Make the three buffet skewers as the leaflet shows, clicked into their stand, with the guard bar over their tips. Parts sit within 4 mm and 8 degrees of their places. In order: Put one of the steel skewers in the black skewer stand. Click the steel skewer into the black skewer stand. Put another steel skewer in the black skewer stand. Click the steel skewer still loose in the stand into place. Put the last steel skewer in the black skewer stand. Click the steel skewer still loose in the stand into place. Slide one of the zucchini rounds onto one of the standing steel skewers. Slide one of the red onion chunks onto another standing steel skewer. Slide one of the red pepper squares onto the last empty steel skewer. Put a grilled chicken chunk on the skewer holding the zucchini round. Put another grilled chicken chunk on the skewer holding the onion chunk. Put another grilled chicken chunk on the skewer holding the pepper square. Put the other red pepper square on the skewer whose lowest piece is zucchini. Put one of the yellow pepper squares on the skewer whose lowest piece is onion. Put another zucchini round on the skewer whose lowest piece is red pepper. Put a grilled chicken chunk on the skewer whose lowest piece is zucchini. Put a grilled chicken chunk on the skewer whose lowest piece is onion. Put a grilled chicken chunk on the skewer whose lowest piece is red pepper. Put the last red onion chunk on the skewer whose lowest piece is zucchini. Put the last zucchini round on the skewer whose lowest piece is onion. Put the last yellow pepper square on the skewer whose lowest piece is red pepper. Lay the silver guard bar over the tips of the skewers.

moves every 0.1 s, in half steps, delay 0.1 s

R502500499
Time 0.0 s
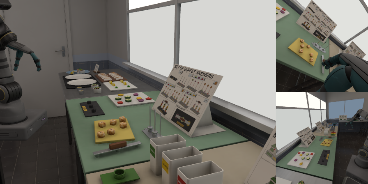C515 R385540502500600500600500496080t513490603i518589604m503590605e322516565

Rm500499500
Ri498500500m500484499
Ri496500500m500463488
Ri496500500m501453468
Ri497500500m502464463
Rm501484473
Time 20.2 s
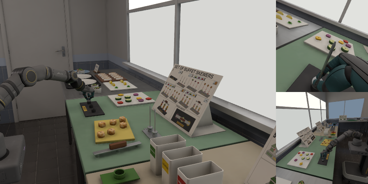C515 R423608622487590541595499532000t515531603i514546604m506536556e372553523

R501448502t498490502i498512502m500499503
R503410501t498483502i498519502m500500506
R503388489t499484501i499517501
R509392473m500501504
R520412440500502500500t500495500
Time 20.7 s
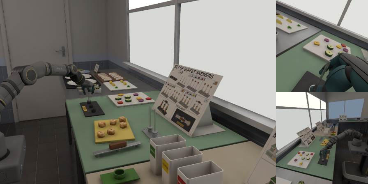C515 R423597622487591540595500532021t513516605i513564605m506536560e373551521

R532430405500506500500
R543448374500510500500
R545460357500512500500
R549472351500514500500
R551480347498514501500
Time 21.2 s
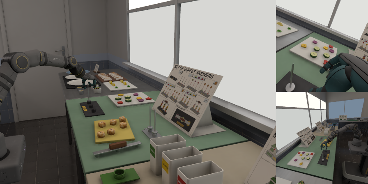C515 R429585604489590541596499528026t512513605i513566605m506537562e371535509

R550486345498514501500
R552490344498514501500
R555492345500514500500
R558492348500514500500
R564492350498514501500
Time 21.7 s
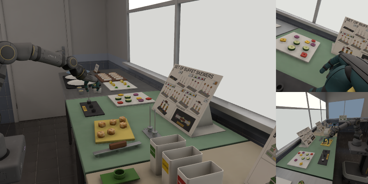C515 R439582576493590542598499519026t512513605i513566605m506537562e368523492

R567492352498514501500
R573492354498514501500
R577492358500514500500
R581492361500514500500
R587492364500514500500
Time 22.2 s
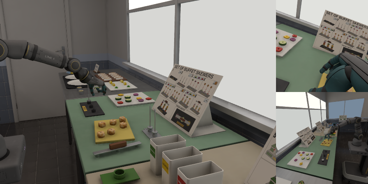C515 R452581549496590543599499510026t512513605i513566605m506537562e366518480

R594492368500514500500
R598490372500514500500
R603492377499514498500
R606492379499514498500
R613492383499514498500
